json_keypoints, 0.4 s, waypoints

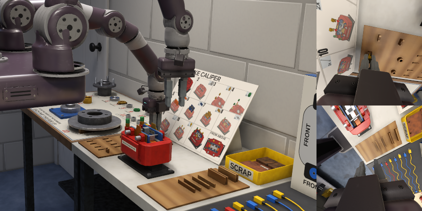R 394 -192 256, 1 0 -100, 94 -34 1, 28. L 585 199 39, 0 1 -100, -100 0 0, 9. Base. Camera -314 -1185 557, 53 81 -25, 84 -54 4
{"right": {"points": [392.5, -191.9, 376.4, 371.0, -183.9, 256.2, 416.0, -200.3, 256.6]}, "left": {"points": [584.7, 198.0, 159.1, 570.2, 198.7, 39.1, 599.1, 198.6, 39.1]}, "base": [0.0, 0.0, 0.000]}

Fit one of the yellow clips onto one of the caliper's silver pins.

{"right": {"points": [392.5, -192.2, 376.4, 371.0, -184.1, 256.2, 416.1, -200.5, 256.6]}, "left": {"points": [582.4, 194.6, 181.7, 572.5, 195.3, 61.7, 592.5, 195.2, 61.7]}, "base": [-0.2, 0.0, 0.000]}
